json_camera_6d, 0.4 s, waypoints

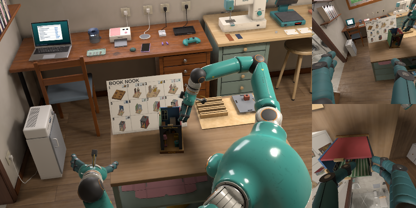R 126 59 1723, -28 80 54, -1 56 -83, 36, tips 0 -27 146, 12 26 147, -12 26 146. L -216 204 1237, -13 -18 98, 98 13 15, 126, tips 0 75 145, 12 -74 147, -12 -74 147. Base. Camera 2152, -7 -80 -59
{"right": {"position": [0.126, 0.059, 1.723], "rotation": [0.961, 0.234, 0.148, -0.008, 0.559, -0.829], "gripper": 0.036, "thumb": [0.000, -0.027, 0.146], "index": [0.012, 0.026, 0.147], "middle": [-0.012, 0.026, 0.146]}, "left": {"position": [-0.216, 0.204, 1.237], "rotation": [0.156, -0.975, -0.159, 0.980, 0.132, 0.151], "gripper": 0.126, "thumb": [0.000, 0.075, 0.145], "index": [0.012, -0.074, 0.147], "middle": [-0.012, -0.074, 0.147]}, "base": [0.000, 0.000, 0.000]}

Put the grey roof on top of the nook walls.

{"right": {"position": [0.238, 0.019, 1.812], "rotation": [0.973, 0.177, 0.149, 0.023, 0.567, -0.824], "gripper": 0.038, "thumb": [0.000, -0.029, 0.146], "index": [0.012, 0.027, 0.147], "middle": [-0.012, 0.027, 0.146]}, "left": {"position": [-0.216, 0.203, 1.237], "rotation": [0.156, -0.975, -0.158, 0.980, 0.132, 0.151], "gripper": 0.126, "thumb": [0.000, 0.075, 0.145], "index": [0.012, -0.074, 0.147], "middle": [-0.012, -0.074, 0.147]}, "base": [0.000, 0.000, 0.000]}
